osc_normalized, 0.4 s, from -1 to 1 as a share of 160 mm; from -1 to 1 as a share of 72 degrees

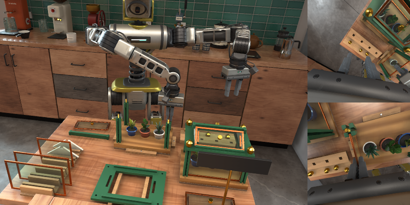R 387 131 140, 0 0 -100, -24 -97 0, 4. L 419 391 281, 0 0 -100, 20 -98 0, 36. Base. Camera 1379 -76 735, -88 12 -46, 11 99 5

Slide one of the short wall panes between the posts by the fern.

[-0.002, 0.001, -0.009, 0.000, 0.000, 0.000, 0.46, 0.000, 0.000, 0.000, 0.000, 0.000, 0.000, 0.34, 0.000, 0.000, 0.000]
